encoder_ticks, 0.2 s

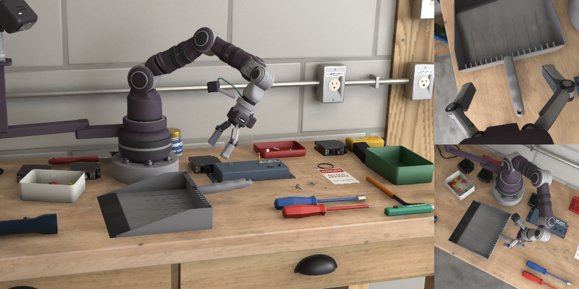R joints -59 53 -28 70 21 81 107, 252 117 133, 0 -54 -84, -100 0 0, 91. Camera 1731 -300 608, -92 26 -29, 27 96 2
1374,2650,1727,2841,2287,2972,3265,91

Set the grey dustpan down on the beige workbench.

done
